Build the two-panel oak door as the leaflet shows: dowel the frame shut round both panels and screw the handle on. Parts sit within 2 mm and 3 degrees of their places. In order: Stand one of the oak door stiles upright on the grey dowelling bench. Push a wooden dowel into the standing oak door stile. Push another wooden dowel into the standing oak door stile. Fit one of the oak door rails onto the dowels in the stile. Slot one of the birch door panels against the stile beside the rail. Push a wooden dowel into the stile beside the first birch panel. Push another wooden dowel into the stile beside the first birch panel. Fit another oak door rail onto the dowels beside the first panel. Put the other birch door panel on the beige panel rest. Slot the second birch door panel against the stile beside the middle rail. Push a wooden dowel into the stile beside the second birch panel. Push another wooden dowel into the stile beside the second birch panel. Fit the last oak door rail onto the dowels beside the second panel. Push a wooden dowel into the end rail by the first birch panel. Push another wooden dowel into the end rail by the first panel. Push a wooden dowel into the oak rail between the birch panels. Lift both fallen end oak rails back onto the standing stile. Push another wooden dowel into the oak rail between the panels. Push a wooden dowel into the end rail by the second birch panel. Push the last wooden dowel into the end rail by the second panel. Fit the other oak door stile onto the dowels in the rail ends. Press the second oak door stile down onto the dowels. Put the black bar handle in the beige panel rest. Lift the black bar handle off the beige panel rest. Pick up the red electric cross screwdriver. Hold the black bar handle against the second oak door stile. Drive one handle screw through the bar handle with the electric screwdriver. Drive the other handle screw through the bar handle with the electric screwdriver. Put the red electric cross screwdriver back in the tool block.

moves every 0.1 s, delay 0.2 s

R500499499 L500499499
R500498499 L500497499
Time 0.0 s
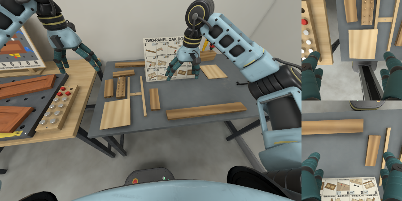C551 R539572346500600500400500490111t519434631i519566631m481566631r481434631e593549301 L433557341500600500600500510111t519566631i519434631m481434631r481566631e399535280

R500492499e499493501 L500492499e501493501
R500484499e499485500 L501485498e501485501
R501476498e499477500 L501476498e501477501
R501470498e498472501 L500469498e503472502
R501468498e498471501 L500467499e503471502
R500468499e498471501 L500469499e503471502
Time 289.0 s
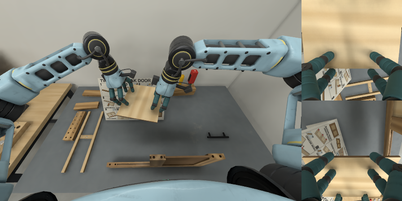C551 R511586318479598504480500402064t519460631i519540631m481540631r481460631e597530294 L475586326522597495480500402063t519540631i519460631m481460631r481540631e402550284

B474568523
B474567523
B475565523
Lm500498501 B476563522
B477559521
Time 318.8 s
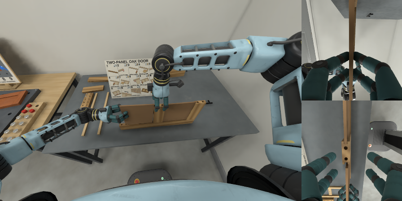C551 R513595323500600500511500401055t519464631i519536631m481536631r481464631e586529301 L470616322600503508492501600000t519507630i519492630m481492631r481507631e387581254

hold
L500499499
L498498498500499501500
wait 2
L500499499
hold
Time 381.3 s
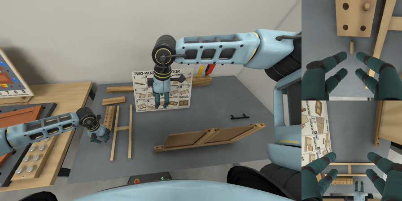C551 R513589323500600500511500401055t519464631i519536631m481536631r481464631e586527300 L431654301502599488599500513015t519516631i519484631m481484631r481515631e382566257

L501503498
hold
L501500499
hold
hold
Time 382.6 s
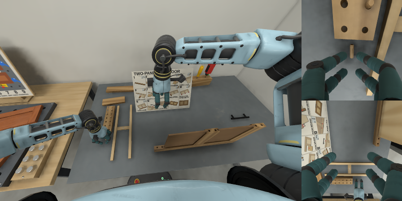C551 R513589323500600500511500401055t519464631i519536631m481536631r481464631e586527300 L431659300501599489599500514015t519516631i519484631m481484631r481515631e384569258

hold
hold
hold
L500502500t500496500i500504500m500505500r500496500
L500501500
Lr500496500
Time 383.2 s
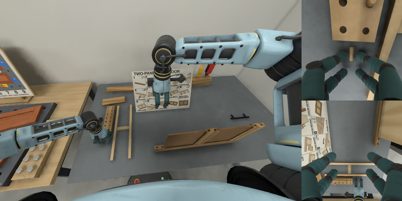C551 R513589323500600500511500401055t519464631i519536631m481536631r481464631e586527300 L431661301501600490599500514015t518515631i519484631m481484631r481515631e384569259

Lt500496500i500505500m500505500r500496500
Lt500496500m500505500r500496500
Lt500496500i500505500m500505500r500496500
Lt500496500i500505500m500505500r500496500
Lt500496500i500505500r500496500
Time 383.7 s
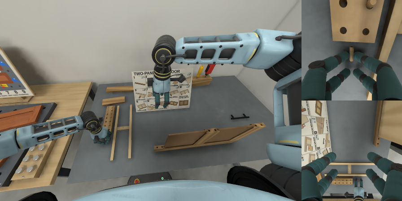C551 R513589323500600500511500401055t519464631i519536631m481536631r481464631e586527300 L431661301501600490599500514005t518509631i519488631m481492631r481509631e384569259

Lt501500500i500501500m500501500r500499500
Lt500498498i500506497m500505497r500495497
Lt500496498i500509496m500508496r500492496
hold
Lm500508497
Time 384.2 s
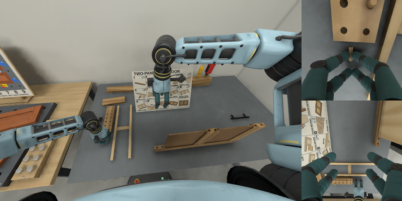C551 R513589323500600500511500401055t519464631i519536631m481536631r481464631e586527300 L431661301501600490599501514002t519507631i519489631m481494631r481507631e384569259

hold
hold
L499500494
L498500489
L496500482
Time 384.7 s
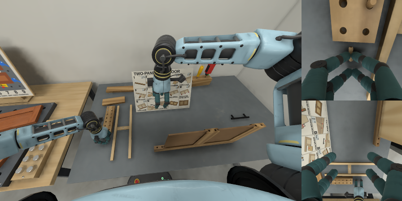C551 R513589323500600500511500401055t519464631i519536631m481536631r481464631e586527300 L431661301501599490599500514000t519506630i519490630m481495631r481507631e384569259

L494500477
L493501473
L492501472
L492501472499501500500t500495498i500505498
L492501472
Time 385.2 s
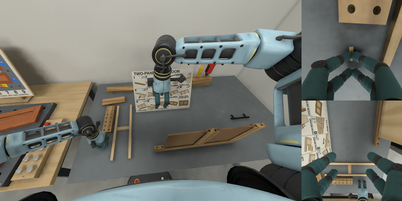C551 R513589323500600500511500401055t519464631i519536631m481536631r481464631e586527300 L429661293501600490599500514000t519507631i519492630m481495631r481507631e381568253

L492501472
L492501472
L492501472499501500500
L492501472
L493501471
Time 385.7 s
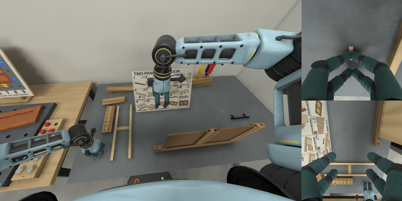C551 R513589323500600500511500401055t519464631i519536631m481536631r481464631e586527300 L426661282501600490599500513000t519505630i519492630m481495631r481507631e378565245

L492502471i500505499
L492501472i500505498m500508496r500492496
L493500473500501500500i500507497m500510495r500491496
L493500473t500496498
L494500473
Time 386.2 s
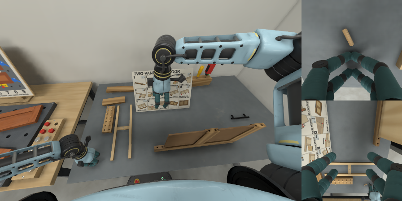C551 R513589323500600500511500401055t519464631i519536631m481536631r481464631e586527300 L422661270501599490599500511000t519505630i519493630m481495631r481507631e376561235

L493500473
L493499473
L493499473499501500500
L494499475
L496500482
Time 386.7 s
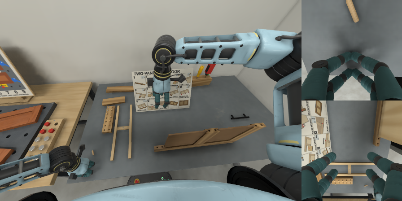C551 R513589323500600500511500401055t519464631i519536631m481536631r481464631e586527300 L419661259501599490599500511000t519505630i519493630m481495631r481507631e375556226

hold
hold
hold
hold
hold
hold
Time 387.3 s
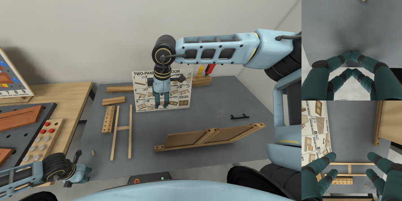C551 R513589323500600500511500401055t519464631i519536631m481536631r481464631e586527300 L417661255501599489600500510000t519505630i519493630m481495631r481507631e375554223

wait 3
L501494510500495500500t500497499i500506498m500507497r500492497
L502489521500488500500t500503500i500500499m500500498r500499498
L504487534500479500500t500509501i500494501m500492500r500507500
L506489542500472500500t500510501i500491501m500490500r500509500
L507493544500469500500r500508501
L507496541500470500500
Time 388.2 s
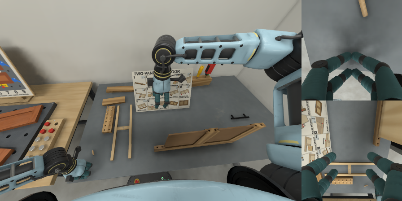C551 R513589323500600500511500401055t519464631i519536631m481536631r481464631e586527300 L418658261502599489598500521000t519508630i519492630m481493630r481508630e375555225

L505498531500477500500
L504500520500484500500
L502500511
L502500504
hold
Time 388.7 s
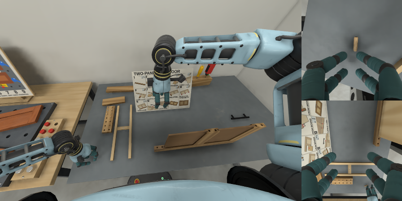C551 R513589323500600500511500401055t519464631i519536631m481536631r481464631e586527300 L420657276506599490583500556015t519516631i519484631m481485631r481516631e375559233

hold
L501502499501502500500
L501504499501504500500
L502506500501505500500
L502507500500505500500e501502509
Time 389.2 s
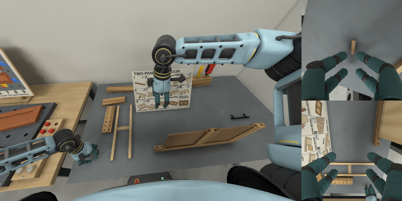C551 R513589323500600500511500401055t519464631i519536631m481536631r481464631e586527300 L420658277507599491582500557015t519516631i519484631m481484631r481516631e375560235

L502507500500504500500
L501506500
L501504499
hold
hold
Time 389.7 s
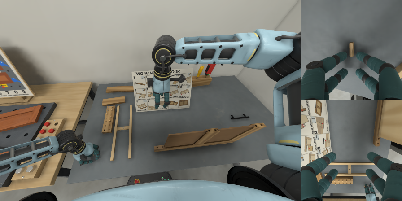C551 R513589323500600500511500401055t519464631i519536631m481536631r481464631e586527300 L421660278506599491585500553015t519516631i519484631m481484631r481516631e376561237

hold
Lt500495500i500505500m500504500r500495500
hold
Lt500495500m500504500r500495500
Lt500495499i500507498m500507498r500493498
Lt500485493i500522489m500522489r500478489
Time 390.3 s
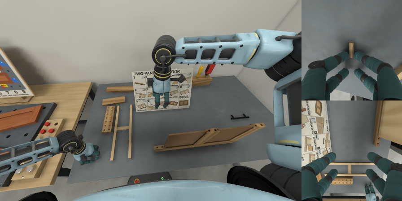C551 R513589323500600500511500401055t519464631i519536631m481536631r481464631e586527300 L421661278506599491585500553008t519512631i519487631m481487631r481512631e376561237

Lt500480489i500529482m500529482r500471482
Lt500488494i500518491m500517491r500483490
Lt500497499i500506498m500508497r500492497
Lt500498500i500504499m500506498r500494498
Lm500506498r500494498
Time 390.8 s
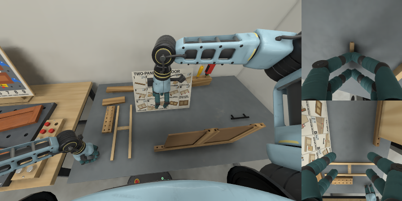C551 R513589323500600500511500401055t519464631i519536631m481536631r481464631e586527300 L421661278506599491585500553000t519504628i519496628m481494628r481505629e376561237

Lt500498500i500502500m500504499r500496499
hold
Lt500499500i500500501m500502499r500498499
Lt499500500i500499500m500501499r500499499
Lt500501500i500498501m500501500
Lm500500501r500500501
Lt500502501i500497502m500499501r500501501
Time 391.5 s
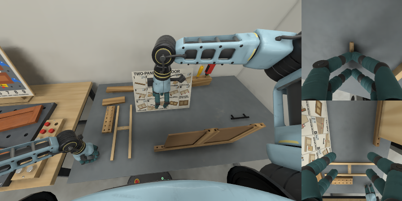C551 R513589323500600500511500401055t519464631i519536631m481536631r481464631e586527300 L421660278506599491585500553000t519506630i519495629m481493630r481506630e376561237

L501501498
L502500495500501500500i500497502
L505500485500507500500
L509500473500515500500m500499500
L511500460500522500500
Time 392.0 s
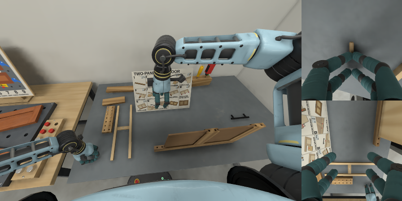C551 R513589323500600500511500401055t519464631i519536631m481536631r481464631e586527300 L421660277506599491585500553000t518508631i519494630m481492631r481508631e376561237

L511499452500525500500t500502500i500498500m500499500r500502500
L510499449500525500500
L507499457500520500500
L504499474500512500500
L502500488
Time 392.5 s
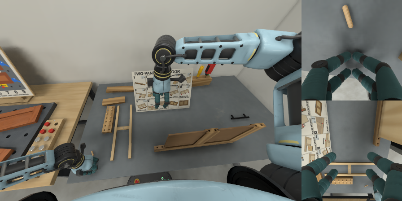C551 R513589323500600500511500401055t519464631i519536631m481536631r481464631e586527300 L425661260503599490597500523002t518509631i519491631m481491631r481509631e375558229

hold
L501500499
hold
L500498502500499500500
L498492510500496500500
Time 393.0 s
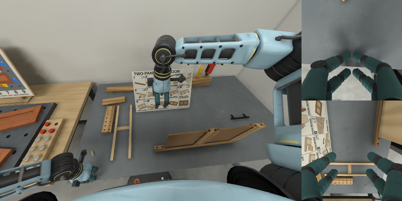C551 R513589323500600500511500401055t519464631i519536631m481536631r481464631e586527300 L425661255502599490599500516003t518510631i519490631m481491631r481509631e375558227

L495487520500492500500
L491487531499485500500
L487490539499479500500
L484494545498474499500
L483496547498472499500
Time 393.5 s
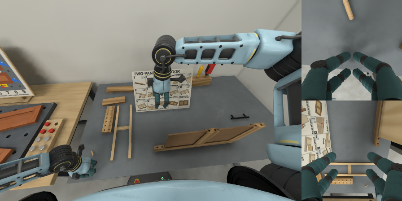C551 R513589323500600500511500401055t519464631i519536631m481536631r481464631e586527300 L423657263503599489596500527003t518510631i519490631m481491631r481509631e375557228

L484497544499473499500
L487498538499477500500
L491499527500484500500
L495500517500490500500
hold
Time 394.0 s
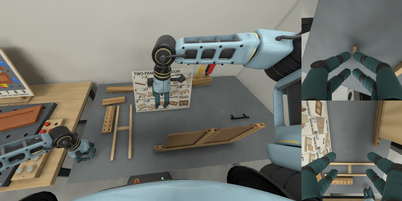C551 R513589323500600500511500401055t519464631i519536631m481536631r481464631e586527300 L416656281509599489580500561003t518510631i519490631m481491631r481509631e375559234

hold
hold
hold
L501502499500501501500t500496500i500504500m500504500r500496500
L501504499500502501500
L501505499500503501500t500496500m500504500r500496500
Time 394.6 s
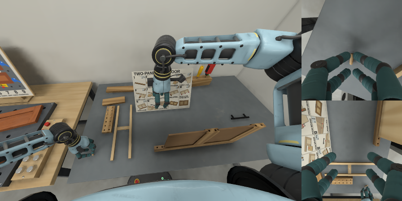C551 R513589323500600500511500401055t519464631i519536631m481536631r481464631e586527300 L415656284509599489576500565002t518509631i519491631m481491631r481509631e376560236

L501505499500504500500t500499499m500502499r500498499
L501505499501504500500t500498499i500503498m500504498r500496498
L501505499501504500500t500498499
L501506499i500503499m500504499
L502506498
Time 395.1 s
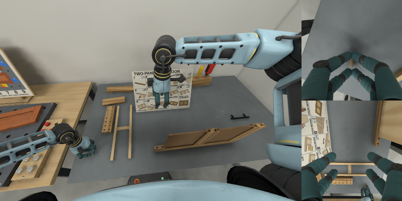C551 R513589323500600500511500401055t519464631i519536631m481536631r481464631e586527300 L415658284508599489579500562000t518507631i519493631m481494631r481507631e376560237

L503505496500502500500
L504502493500504500500
L505500490500508500500
L506499488500512500500i500503499
L506499487500515500500
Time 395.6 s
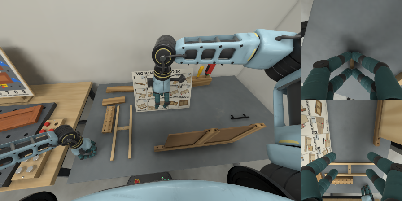C551 R513589323500600500511500401055t519464631i519536631m481536631r481464631e586527300 L416661282508599489582500557000t518506630i519494631m481494631r481507631e376561238

L506499486500517500500r500496499
L505500486500518501500
L505500485500518500500
L505500485500516500500
L505499485500515500500
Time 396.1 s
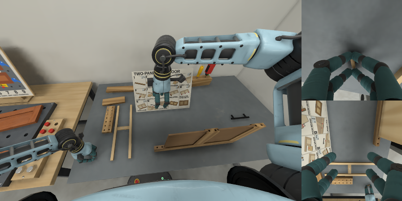C551 R513589323500600500511500401055t519464631i519536631m481536631r481464631e586527300 L418661277505599488592500538000t518506630i519494631m481494631r481507631e376561237

L504499485500514500500
L503499485500514500500
L502500485500513500500
L502500485500513500500
L502500484500512500500
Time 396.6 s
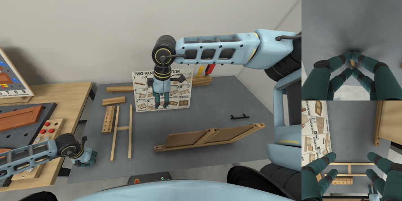C551 R513589323500600500511500401055t519464631i519536631m481536631r481464631e586527300 L419661271502599487599500517000t518505630i519495630m481494631r481507631e375560235

L502499484499511500500
L502499485500508500500
L502499485500505500500
L502499485
L502499484
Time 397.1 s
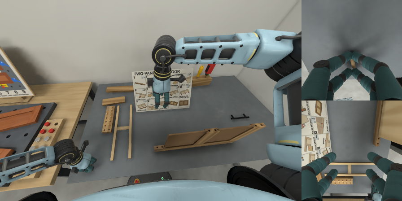C551 R513589323500600500511500401055t519464631i519536631m481536631r481464631e586527300 L420661265500599487600500501000t518506631i519494631m481494631r481507631e375559232

L502499485
L502500486
L502500490
hold
hold
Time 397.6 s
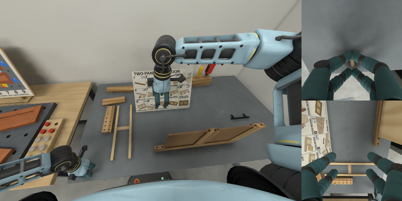C551 R513589323500600500511500401055t519464631i519536631m481536631r481464631e586527300 L420661259500599487600500500000t518505630i519495630m481494631r481507631e375558228

hold
L501499496
L501499494
L501500491
L501500491
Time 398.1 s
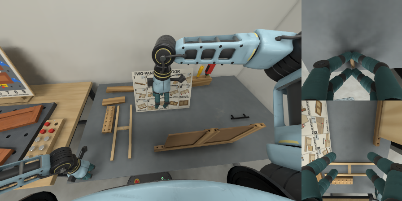C551 R513589323500600500511500401055t519464631i519536631m481536631r481464631e586527300 L420660258500599487600500500000t518506630i519494631m481494631r481507631e375557227

L502500491
L502499491
L502499491
L502500491
L501500492
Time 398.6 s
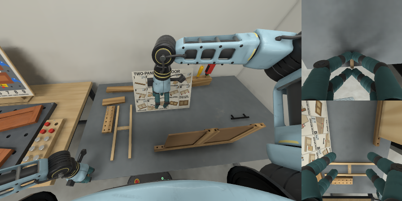C551 R513589323500600500511500401055t519464631i519536631m481536631r481464631e586527300 L421661255500599487600500500000t518506631i519494631m481494631r481507631e375556226

L501500494
hold
hold
hold
hold
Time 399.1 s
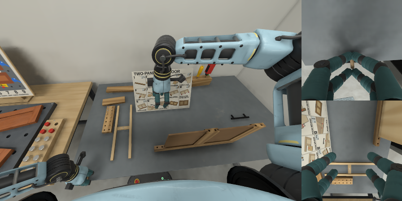C551 R513589323500600500511500401055t519464631i519536631m481536631r481464631e586527300 L421661252500599487600500500000t518505630i519495630m481494631r481507631e375556225

L501498500
L501497500t500501500i500499500m500500499r500499499
L501495500t500506500i500495500m500495499r500505499
L501494499t500508500i500492500m500492500r500508500
L501493499t500507500i500492500m500492500r500508500
L501494498
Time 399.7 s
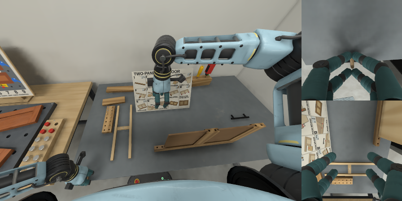C551 R513589323500600500511500401055t519464631i519536631m481536631r481464631e586527300 L421660253500599487600500500000t518508631i519492631m481492631r481508631e375555225

L501496494501499501500
L501498489502498501500i500499500
L502499485503497501500
L502500483503496500500
L503500483503496500500
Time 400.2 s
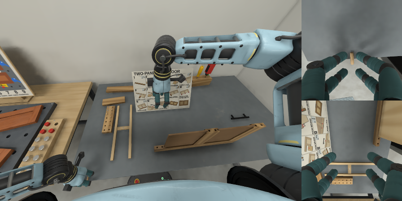C551 R513589323500600500511500401055t519464631i519536631m481536631r481464631e586527300 L421658250500599488600501502014t518515631i519484631m481485631r481515631e375553222

Re500500500 L503500484503496500500e502495488
L502500489
hold
L501500497500499500500
hold
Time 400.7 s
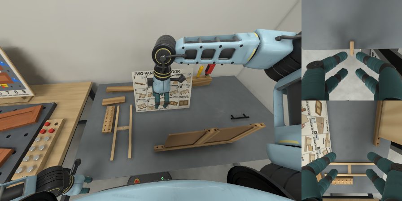C551 R513589323500600500511500401055t519464631i519536631m481536631r481464631e586527300 L421658245500600492600501507014t518515631i519484631m481484631r481516631e376551218

hold
L501502499
L501505499500501500500
L501507499
L500508499
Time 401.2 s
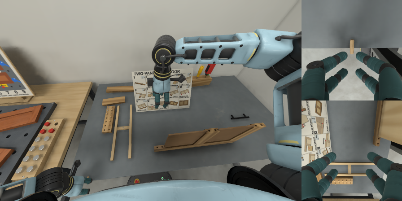C551 R513589323500600500511500401055t519464631i519536631m481536631r481464631e586527300 L422659244500600492600500507014t518515631i519484631m481484631r481516631e376551218

L500507500
L500505499
L501504499
L501503499
hold
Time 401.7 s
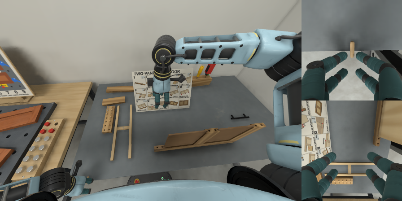C551 R513589323500600500511500401055t519464631i519536631m481536631r481464631e586527300 L421662244500600492600500507014t518515631i519484631m481484631r481516631e375553220

hold
hold
L501501500
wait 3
Lt500496500i500504500m500505500r500495500
hold
Lt500496500i500504500m500505500r500495500
Lt500496500i500505500m500505500r500495500
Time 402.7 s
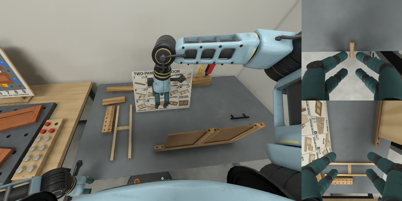C551 R513589323500600500511500401055t519464631i519536631m481536631r481464631e586527300 L421663245500600492600500507013t518514631i519485631m481485631r481515631e375554221

Lt500496500i500505500m500505500r500495500
Lt500496500i500505500m500505500r500495500
Lt500499500i500502500m500501500r500499500
Lt500497499i500507497m500504498r500495498
Lt500496498i500509496m500506497r500494497
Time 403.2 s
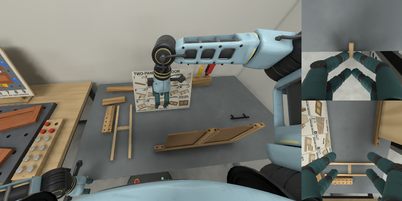C551 R513589323500600500511500401055t519464631i519536631m481536631r481464631e586527300 L421663245500600492600500507004t518509631i519488632m481493631r481507631e375554221

Lt500494498i500510496m500508497r500492497
Lm500507497r500493497
Lt500494498
hold
hold
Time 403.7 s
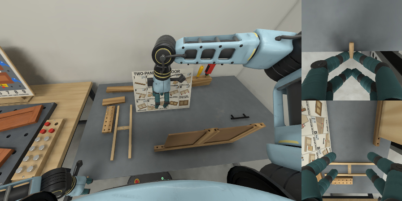C551 R513589323500600500511500401055t519464631i519536631m481536631r481464631e586527300 L421663245500600492600500507003t518509631i519489631m481494631r481506631e375554221

R510499517498494510500t500512500i500488500m500488500r500512500 L500493504
R518499534496488519500 L500487509
R526499547494485526500t500512500i500488500m500488500r500512500 L499482520
R528499550494484527500t500512500i500488500m500487500r500513500 L499482533501501500500
R524500545494486524500t500504499i500495499m500494499r500506499 L500483542501503500500
R518500535496489519500t500513496i500481494m500480493r500520493 L503486548502505500500t500496498i500507497m500504498r500496498
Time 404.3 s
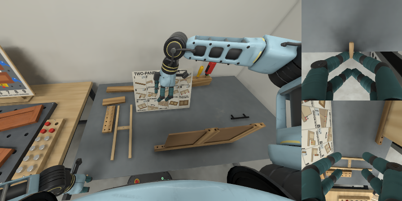C551 R517588332484598495522498402034t519475631i519526631m481526631r481474632e594533299 L421659248500600492600500507003t518509631i519489632m481494631r481506631e376553221

R511499521498493513500t500503499i500497499m500496499r500504499 L510489551503509500500
R506499511499496507500t500512496i500484494m500483493r500517493 L517491551505513500500
Rt500498502i500503503m500505503r500495503 L526491551506517499500
Rt500504499i500492498m500493498r500507498 L532489550507520499500
Rt500494503i500507504m500508504r500492504 L536486547507521499500
